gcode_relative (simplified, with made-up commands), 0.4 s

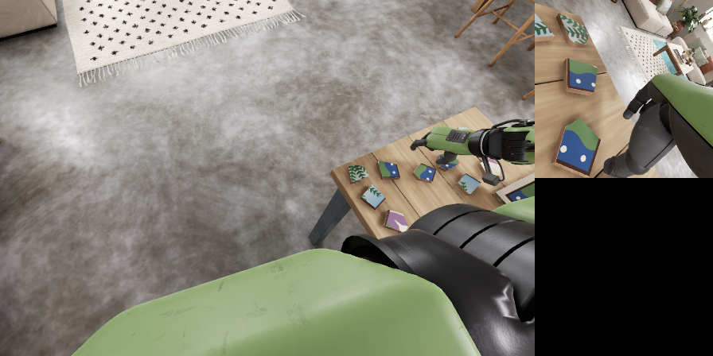R 339 -563 48, 16 -20 -97, 80 60 1, 40, tips 15 10 125, 15 85 126, 7 44 74, -10 40 66. Base. Head -17 64. Camera 109 -19 683, 42 -13 -90, -30 -95 0

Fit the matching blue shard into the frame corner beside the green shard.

G91 G1 X-27.8 Y5.6 Z-13.3 A3.0 B1.5 C0.1 S39.5
